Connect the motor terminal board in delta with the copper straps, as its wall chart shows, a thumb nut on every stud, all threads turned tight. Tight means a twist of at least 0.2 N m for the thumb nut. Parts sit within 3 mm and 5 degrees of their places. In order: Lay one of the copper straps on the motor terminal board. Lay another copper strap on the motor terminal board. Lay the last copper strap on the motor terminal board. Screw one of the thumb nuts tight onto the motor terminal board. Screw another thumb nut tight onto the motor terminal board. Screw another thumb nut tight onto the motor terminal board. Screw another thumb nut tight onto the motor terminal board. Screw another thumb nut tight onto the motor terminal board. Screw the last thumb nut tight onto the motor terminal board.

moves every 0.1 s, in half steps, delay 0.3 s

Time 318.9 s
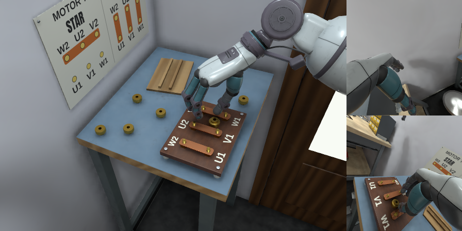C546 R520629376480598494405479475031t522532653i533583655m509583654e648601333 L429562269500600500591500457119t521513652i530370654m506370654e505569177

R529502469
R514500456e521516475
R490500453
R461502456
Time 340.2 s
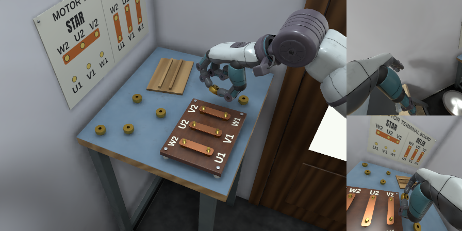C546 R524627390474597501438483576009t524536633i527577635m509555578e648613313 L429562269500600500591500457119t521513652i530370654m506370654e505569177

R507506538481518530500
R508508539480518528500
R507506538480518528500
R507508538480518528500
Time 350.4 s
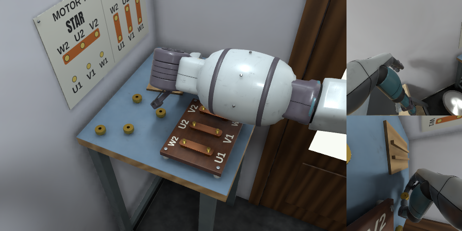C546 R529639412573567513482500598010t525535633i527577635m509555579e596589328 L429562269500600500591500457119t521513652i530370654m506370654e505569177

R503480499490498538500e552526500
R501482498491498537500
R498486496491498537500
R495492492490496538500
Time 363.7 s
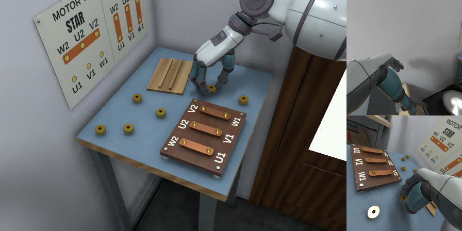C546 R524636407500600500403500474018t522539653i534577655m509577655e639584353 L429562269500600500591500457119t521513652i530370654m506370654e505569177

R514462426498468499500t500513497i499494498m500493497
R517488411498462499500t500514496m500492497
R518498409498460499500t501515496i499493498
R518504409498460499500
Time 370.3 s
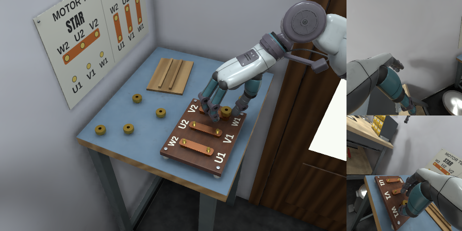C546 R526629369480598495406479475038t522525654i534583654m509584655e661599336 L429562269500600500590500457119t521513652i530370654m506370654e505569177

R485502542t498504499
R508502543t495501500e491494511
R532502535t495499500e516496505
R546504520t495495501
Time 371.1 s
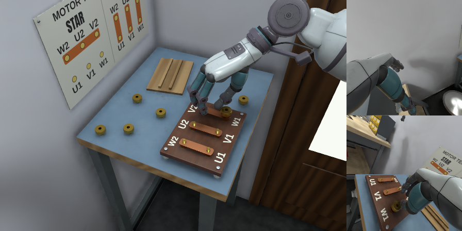C546 R524628377479598495406479475021t516542651i534583654m509584655e657597339 L429562269500600500591500458119t521513652i530370654m506370654e505569177

R475502453t513497501
R453498473t508502500
R449500505t503505500
R462504530t498506499
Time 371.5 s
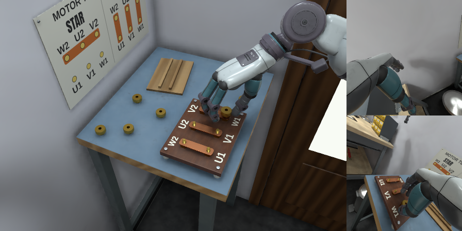C546 R526629369479598495406479475039t522524654i534583654m509584655e661599336 L429562269500600500590500457119t521513652i530370654m506370654e505569177

R485502542t496506499
R509500546t492503499
R532502535t492499500
R547502523
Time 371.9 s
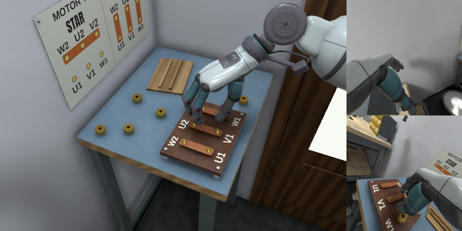C546 R518629372480598495406479475030t527534653i534583654m509584655e652598338 L429562269500600500591500458119t521513652i530370654m506370654e505569177

R550504499t497492502e543506492
R545504479t501489502
R528506456t505489502
R507502445t510494502
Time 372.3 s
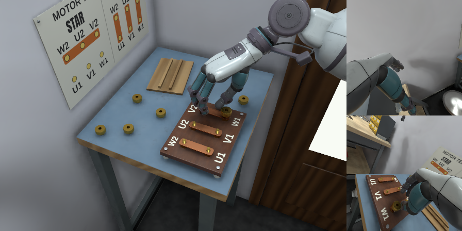C546 R525629377479598495406479475025t515539651i534583654m509584655e657597339 L429562269500600500591500457119t521513652i530370654m506370654e505569177

R477500447t510500501
R453500463t507505500
R442502501t502505499
R449500536t499505499
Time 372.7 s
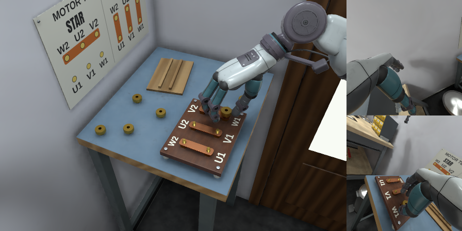C546 R527629368479598495406479475037t521526654i534583654m509584655e661599336 L429562269500600500590500457119t521513652i530370654m506370654e505569177

R476500556
R506500554t498502500
R537500538
R551498516
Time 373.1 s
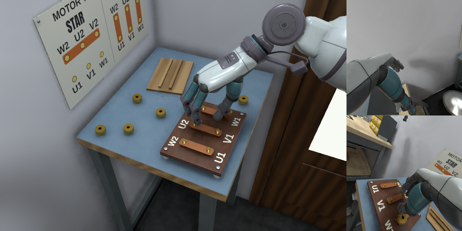C546 R517629374480598495406479474031t522532653i534583654m509584655e651598338 L429562269500600500591500457119t521513652i530370654m506370654e505569177

R552500493t501497500e548506488
R542502475t503495501
R526502474t506495501
Rt508499501
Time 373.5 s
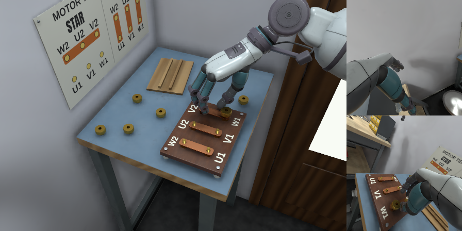C546 R525629378479598495406479474028t516535652i534583654m509584655e657597339 L429562269500600500591500457119t521513652i530370654m506370654e505569177

Rt507502500
Rt504504500
Rt503505500
R498502489t502506499
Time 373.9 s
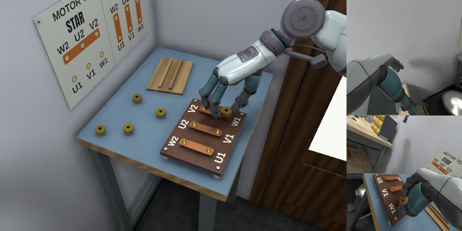C546 R528629375480598495406479474036t522527654i534583654m509584655e661598338 L429562269500600500591500457119t521513652i530370654m506370654e505569177

R498502470t501507499
R510502466t501508499
R531500484t500509499
R535500523t499503499
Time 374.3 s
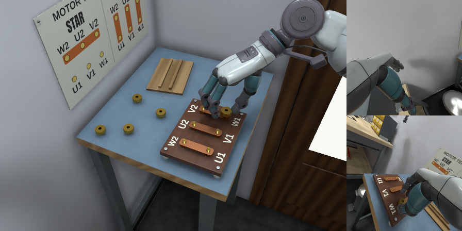C546 R528629373480598495406479474035t523528654i534583654m509584655e662598337 L429562269500600500590500457119t521513652i530370654m506370654e505569177

R513500561t498498500
R482500562t498497500
R461502532
R465504492
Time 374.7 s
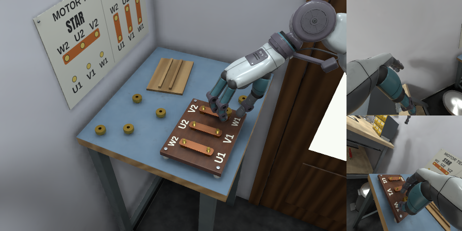C546 R533629375479598495406479474029t523535653i534583654m509584655e665597338 L429562269500600500591500457119t521513652i530370654m506370654e505569177

R487500468
R505496458
R506498449
R513502458t504504500e521514478
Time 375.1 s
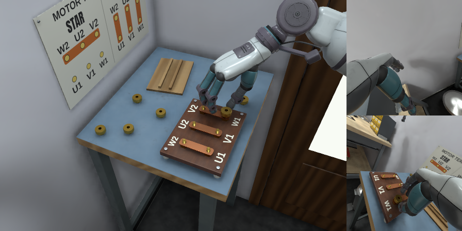C546 R527629377480598495406479474032t520531653i534583654m509584655e660596339 L428562269500600500591500457119t521513652i530370654m506370654e505569177

R531502482t504506500e531506484
R532502520e525496502
R512498560t500501500e493484522
R485500561t499499500e464486527
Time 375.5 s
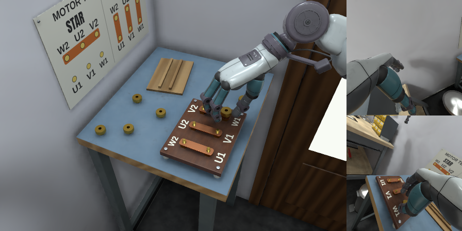C546 R531629370480598495406479475031t522532653i534583654m509584655e665598336 L429562269500600500591500457119t521513652i530370654m506370654e505569177

R462500533e454492516
R467504493
R484500469
R504498457
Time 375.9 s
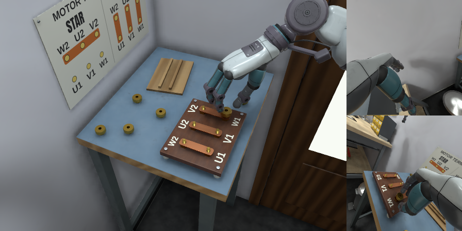C546 R530629380479598494406479475031t521532653i534583654m509584655e661596340 L429562269500600500591500457119t521513652i530370654m506370654e505569177

R506500449
R514502459t505504500
R531500482t505506499
R535500520t503505499
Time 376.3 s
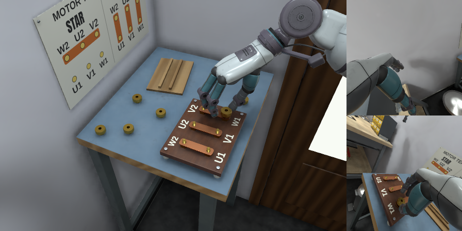C546 R529629373480598495406479474036t518527654i534583654m509584655e662598337 L429562269500600500590500457119t521513652i530370654m506370654e505569177

R513500558t500501500
R482500562t499499500
R462502533
R464502493
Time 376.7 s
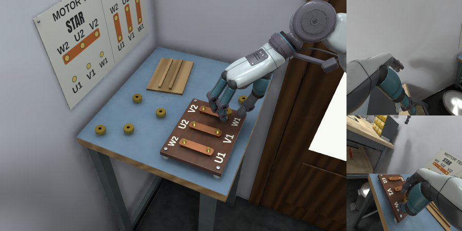C546 R533629375479598495406479474030t523533653i534583654m509585655e666597338 L429562269500600500591500457119t521513652i530370654m506370654e505569177

R486500470
R504498457
R506498449e517516477
R514500459t504504500e520514480
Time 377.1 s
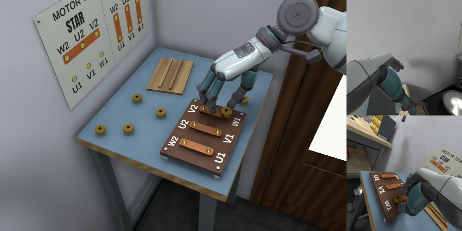C546 R527629378480598495406479474032t520531653i534583654m509584655e660596340 L429562269500600500591500458119t521513652i530370654m506370654e505569177

R531500482t504506500
R534502522
R512500560t500501500
R482500562
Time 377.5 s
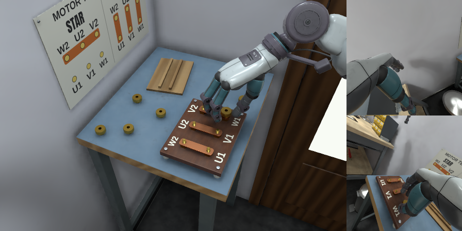C546 R531629370480598495406479475032t522532653i534583654m509584655e665598336 L429562269500600500591500457119t521513652i530370654m506370654e505569177

R462500530t499499500
R465502492
R486500470
R505498458
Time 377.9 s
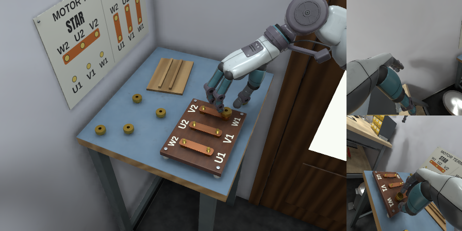C546 R530629380479598494406479475031t522533653i534583654m509584655e661596340 L429562269500600500591500457119t521513652i530370654m506370654e505569177

R506500449t502501500
R514502459
R531500482t505506499
R533500519
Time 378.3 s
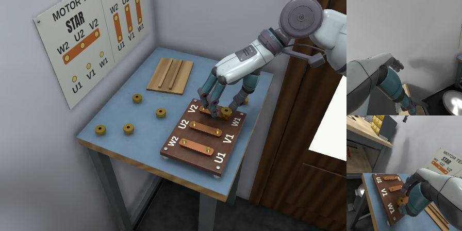C546 R529629373480598495406479474036t518528654i534583654m509584655e662597338 L429562269500600500590500457119t521513652i530370654m506370654e505569177

R513500558t500501500e489488517
R483500563
R462502533t499499500
R464502493
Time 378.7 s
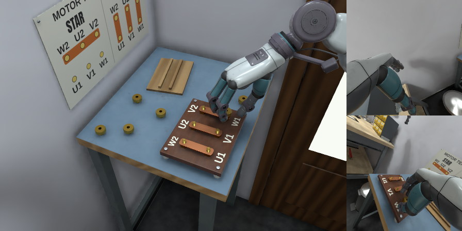C546 R533629375479598495406479474030t523533653i534583654m509584655e666597338 L429562269500600500591500458119t521513652i530370654m506370654e505569177

R484500469
R504498457
R508498450
R509500460t504504500
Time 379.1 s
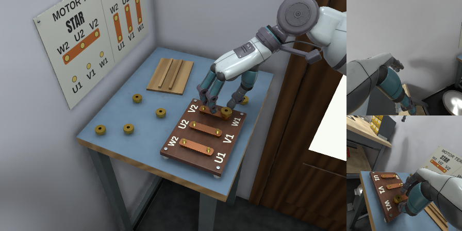C546 R527629378480598495406479474032t520531653i534583654m509584655e660596339 L429562269500600500591500458119t521513652i530370654m506370654e505569177

R516500486t504506500
R516504512502496494500
R504506527504488483500t500501500
R494504525507482474500
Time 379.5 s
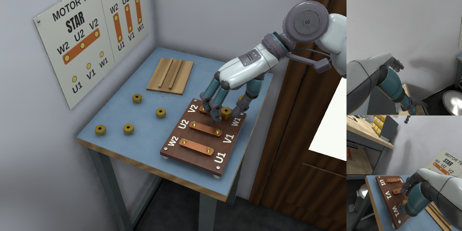C546 R530629371480598495406479475032t522532653i534583654m509584655e664598337 L429562269500600500591500457119t521513652i530370654m506370654e505569177

R494508513509478470500t499499500
R498508503510462478500t499503500i500497500m500496500
R500504500508436488500t500507500i500493500m500492500e439464539
R501496503502434497500t500510500i500491500m500490500
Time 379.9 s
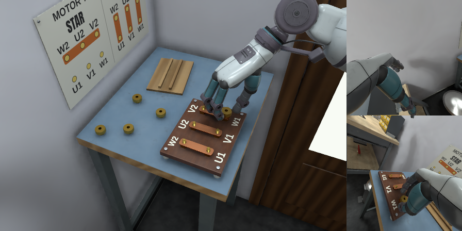C546 R531631375495600498407495463031t522533653i534583654m509584655e658591345 L429562269500600500591500457119t521513652i530370654m506370654e505569177

R501496503498460499500t500501500i500499500m500499499
Rt500507498i499498499m500496497
R503500499t502519492i498492496m500490494
Rt503530487i498485494m499484492
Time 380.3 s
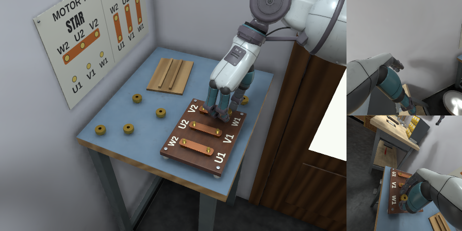C546 R531631375500600500427500432019t522539654i534578655m509579656e648585352 L429562269500600500591500458119t521513652i530370654m506370654e505569177

Rt503528488i498486495m499484493
Rt503529489i498485495m499483493
R499496497500504500500t503528489
R499496497500514500500
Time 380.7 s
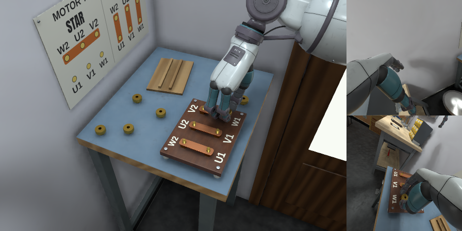C546 R531631375500600500427500431015t522542652i534577653m508579654e648586352 L429562269500600500591500457119t521513652i530370654m506370654e505569177

R499496497500526500500i497488496m500483493
R499496497502534501500
R498498496501538503500
R498498496501548503500
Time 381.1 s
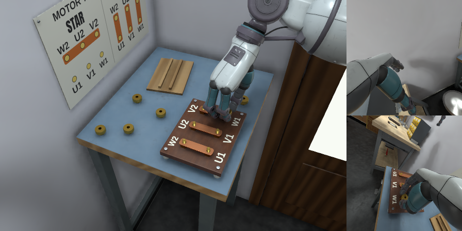C546 R531631375501600500421500438014t522542652i535575653m508579654e650586351 L429562269500600500590500457119t521513652i530370654m506370654e505569177

R498498496499560502500t503526490i497489496m499485493
R498498496500568500500t503529488i497487496m499483493e538536460
R498496496500570500500
R498498496501570503500
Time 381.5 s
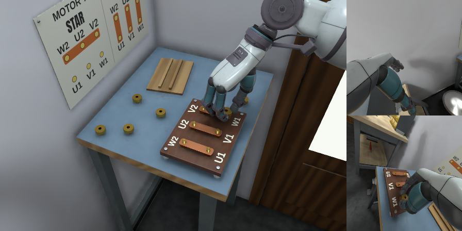C546 R531631375500600500406500467015t522542652i534576653m508578654e657590346 L429562269500600500590500457119t521513652i530370654m506370654e505569177

R498498496501570503500
R498498496502570501500e491550432
R497498498502570501500
R497498498502570501500
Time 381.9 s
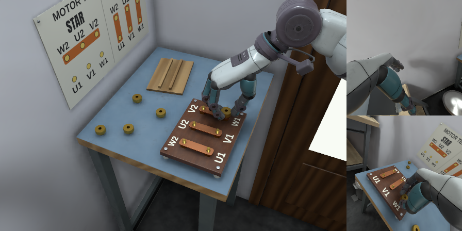C546 R531631374500600499401500515014t522542652i534575654m508578654e661598337 L429562269500600500591500457119t521513652i530370654m506370654e505569177

R497498498503570499500
R497498498501570498500
R498498499501570498500
R497498501503570499500
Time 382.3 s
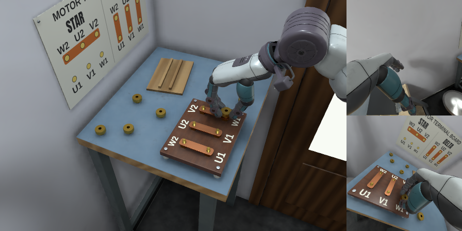C546 R530631374499600499420500560014t522542652i534575654m508578654e655608322 L429562269500600500591500457119t521513652i530370654m506370654e505569177

R497498501503566499500
R498498499501544498500t501529488
hold
hold
